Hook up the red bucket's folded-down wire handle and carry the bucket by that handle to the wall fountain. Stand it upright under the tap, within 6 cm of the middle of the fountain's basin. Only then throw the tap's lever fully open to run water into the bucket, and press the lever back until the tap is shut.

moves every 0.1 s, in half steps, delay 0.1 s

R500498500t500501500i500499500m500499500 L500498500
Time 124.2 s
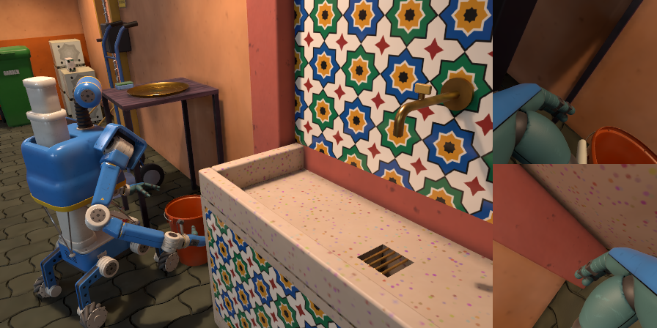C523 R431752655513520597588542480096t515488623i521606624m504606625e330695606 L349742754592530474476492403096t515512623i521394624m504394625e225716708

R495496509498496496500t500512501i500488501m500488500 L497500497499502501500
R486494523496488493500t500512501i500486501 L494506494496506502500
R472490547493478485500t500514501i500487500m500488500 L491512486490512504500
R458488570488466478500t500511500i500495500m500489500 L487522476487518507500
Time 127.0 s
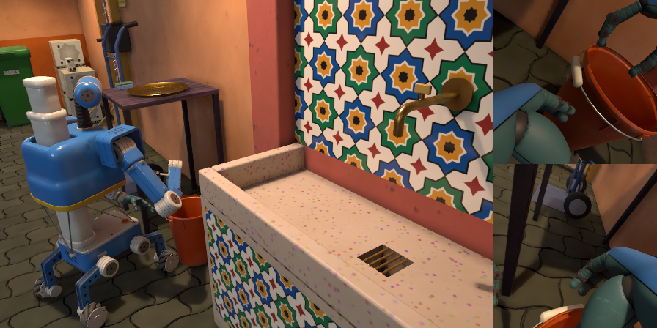C523 R372742749477597490486507599061t515509624i521585626m504586625e394707650 L339758732566531431445457428096t515512623i521394624m504394625e213712745

R494494533475452471500
R492494531477452469500
R492496531475452468500
R492496531475452468500
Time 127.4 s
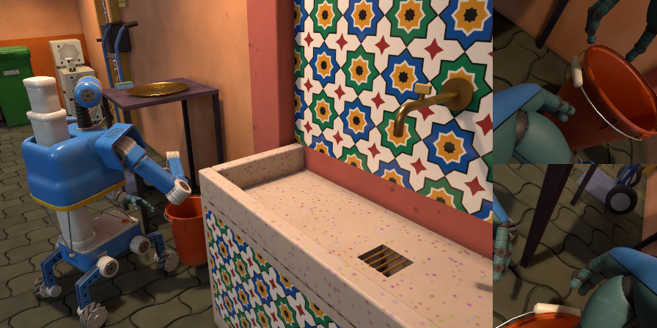C523 R372742755502596471459528587061t515509624i521585626m504586625e403703671 L339758732566531431445457428096t515512623i521394624m504394625e213712745

R491498530475454471500
R491498530475454471500
R492498526478458474500
R495498520482466478500
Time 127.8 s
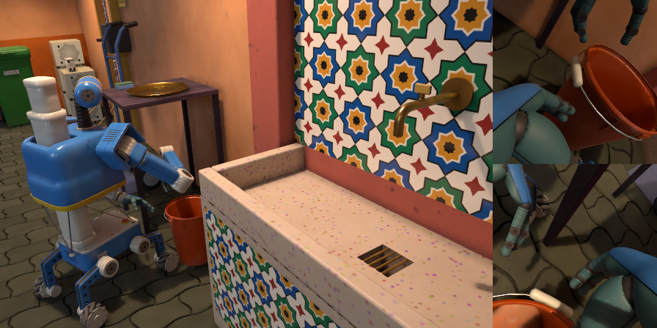C523 R372741761536585460442553562061t515509624i521585626m504586625e405697691 L339758732566531431445457428096t515512623i521394624m504394625e213712745

R496498510490480488500
hold
hold
hold
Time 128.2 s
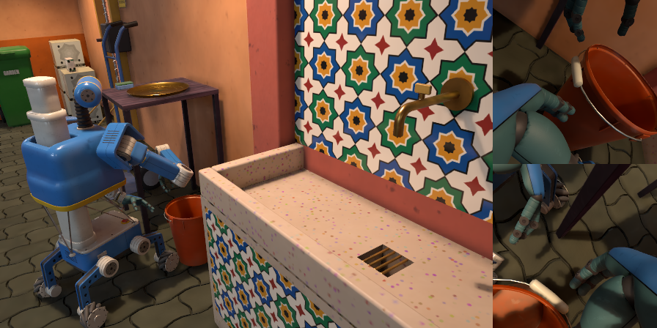C523 R372741763547579460440562550061t515509624i521585626m504586625e403694701 L339758732566531431445457428096t515512623i521394624m504394625e213712745

R500498500
hold
L500496500
hold
hold
L499496499
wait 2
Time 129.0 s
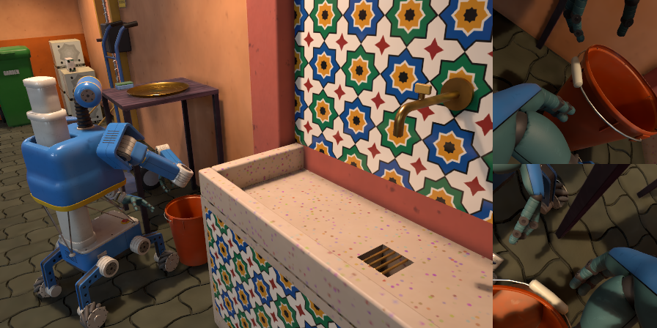C523 R372741763547579460439561551061t515509624i521585626m504586625e403694701 L339758732566531431445457428096t515512623i521394624m504394625e213712745

R498512496498498496500
R496530493496498493500
R496556490491498489500
R497570492488498486500
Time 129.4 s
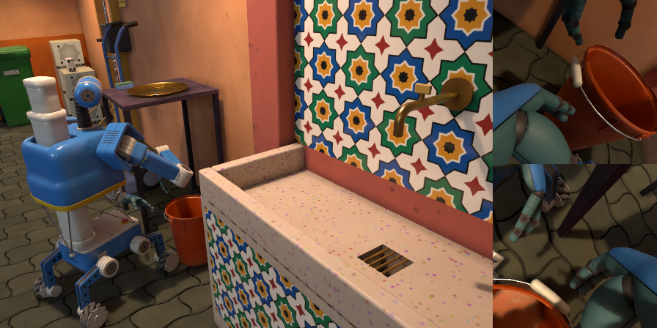C523 R371744762549577460440563549061t515509624i521585626m504586625e403695701 L339758732566531431445457428096t515512623i521394624m504394625e213712745

R498574490490496488500
R501568490493496490500t500506500i500495500m500495500
R508560488496498493500
R511552488i500495500m500495500
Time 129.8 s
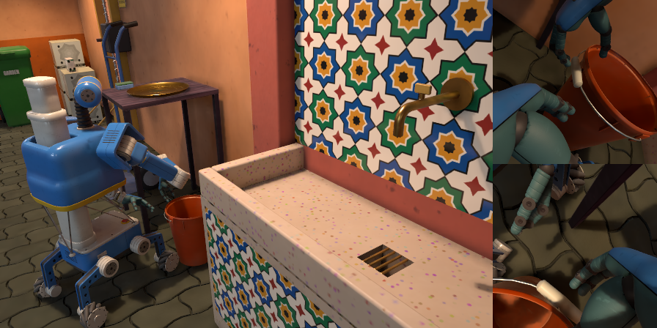C523 R371756761555571456445570544061t515509624i521585626m504585625e398698703 L339758732566531431445457428096t515512623i521394624m504394625e213712745

R512538487t500499500i500499500m500499500
R514526485t500507499i500495499m500498499
R518514487t500502500i500497500m500497500
R518504487t500509499i500494500m500496500
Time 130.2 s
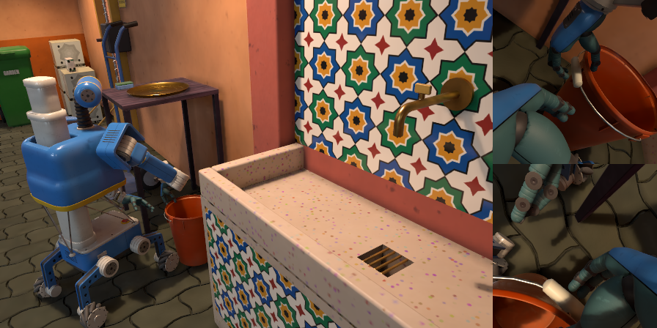C523 R374766758557569455446572543050t515515624i521579625m504580625e397700701 L339758732566531431445457428096t515512623i521394624m504394625e213712745

R514484488t500499500i500500501m500498500
R507466493i500501500
R503454497
R501450499
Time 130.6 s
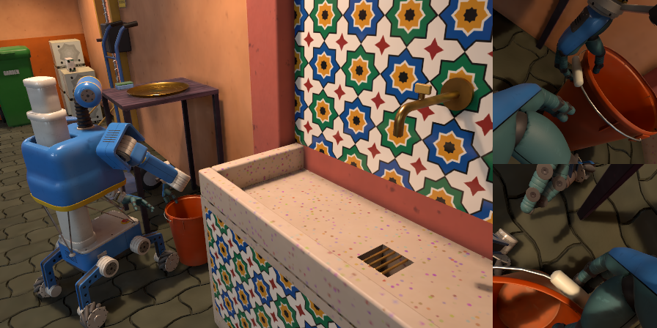C523 R376764756557569455446572543044t515518624i521577626m504577625e400699698 L339758732566531431445457428096t515512623i521394624m504394625e213712745

R501450499
R501450499
R504450496501500501500
R510450490503500503500
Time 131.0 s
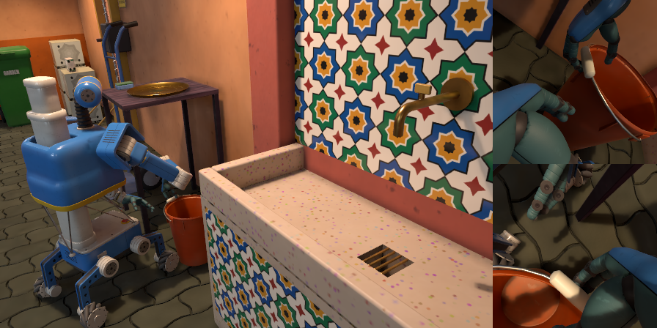C523 R377755756557569455446572543045t515517624i521577625m504577625e402697698 L339758732566531431445457428096t515512623i521394624m504394625e213712745

R518448484510500512500m500500501
R524450481518500522500
R528450477523500531500
R529454475525500532500
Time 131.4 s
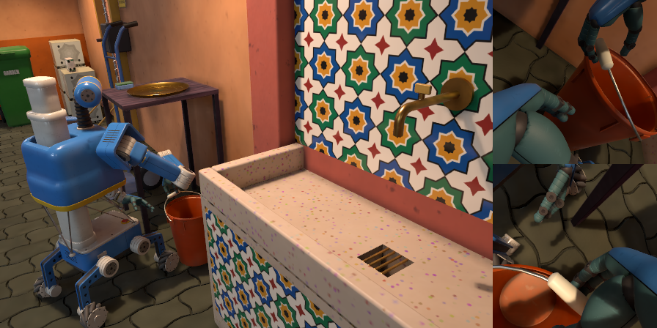C523 R379746754551576460441565547046t515517624i521578625m504578626e408694692 L339758732566531431445457428096t515512623i521394624m504394625e213712745

R532456472526500533500
R535460472528500535500
R537464469528500535500e513488399
R537468469526500533500t500505500i500495500m500494499e505490402
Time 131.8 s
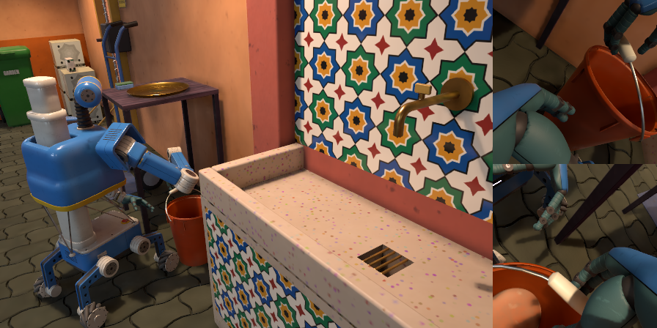C523 R385739750533591475429541556046t515516624i521578625m504578626e414691674 L339758732566531431445457428096t515512623i521394624m504394625e213712745

R539472468526500533500
R540476466526500533500i500495500m500494500
R544480465526500533500t500503500i500495500m500495500
R546484463526500533500t500503500i500495500m500495500
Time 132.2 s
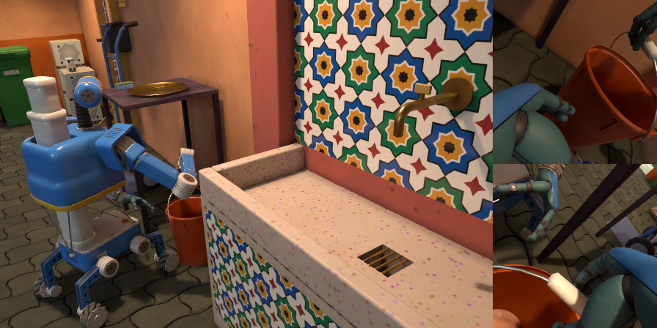C523 R391734745511599492422514561037t515521624i521573625m504572625e414688656 L339758732566531431445457428096t515512623i521394624m504394625e213712745

R549488461523500531500t500503500i500495500m500495500
R548492458520500525500t500503500i500495500m500495500
R544492462513500515500t500503500i500495500m500495500
R533492471t500504500i500495500m500495500
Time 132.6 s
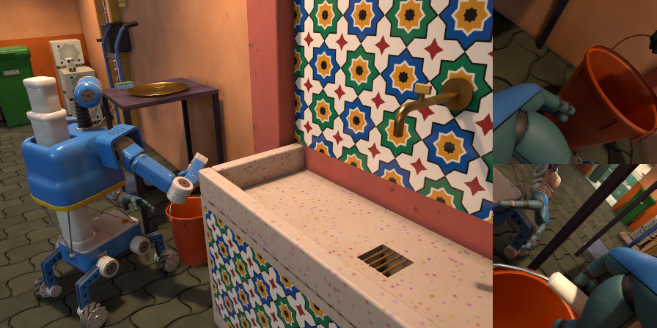C523 R400731738491599508422488562027t516524624i521567626m504566625e411687643 L339758732566531431445457428096t515512623i521394624m504394625e213712745

R521494484i500494500m500495500
Rt499504500i500494500m500495500
Rt499504500i500494500m500495500
R497496500t500504500i500494500m500495500
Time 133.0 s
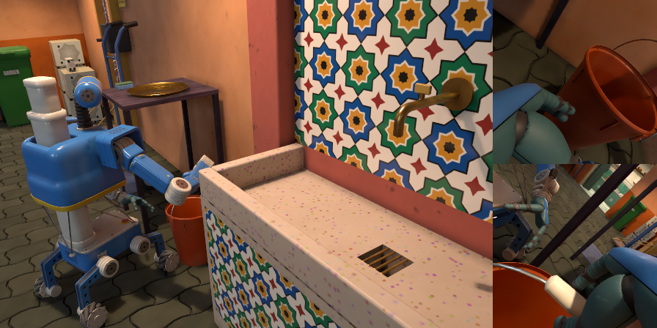C523 R404731734488599510422484561017t515528624i521560626m504560625e410686639 L339758732566531431445457428096t515512623i521394624m504394625e213712745

Rt500504500i500494500m500495500
Rt500499500i500499499m500495500
Rt501507499i500493498m500498499
Rt502522493i499485494m500495497
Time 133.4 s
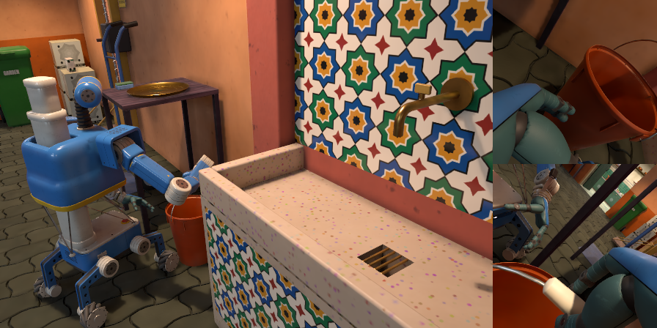C523 R404731734488599510422484561010t515529625i521556626m504553626e410686639 L339758732566531431445457428096t515512623i521394624m504394625e213712745

Rt504534486i498478490m500492495
Rt504536483i497476487m501491494
Rt505534484i497475488m501490495
Rt507532485i497477489
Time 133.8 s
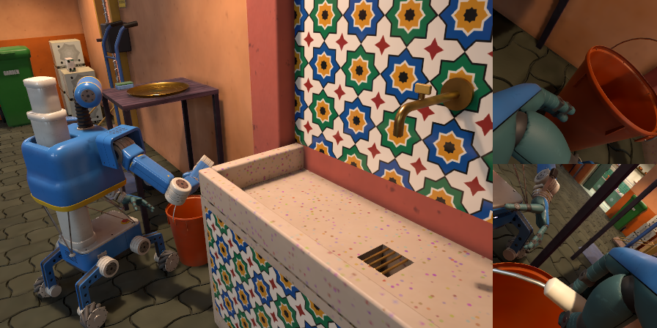C523 R404731734488599510422484561002t513535623i522553625m504551624e410686639 L339758732566531431445457428096t515512623i521394624m504394625e213712745

hold
Ri497476488m500491495
hold
hold
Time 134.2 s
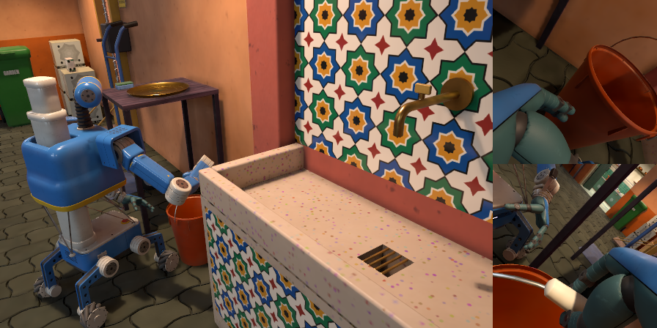C523 R404731734488599510422484561001t513535623i522553625m505550624e410686639 L339758732566531431445457428096t515512623i521394624m504394625e213712745

R497490500
Rt509532484
hold
hold
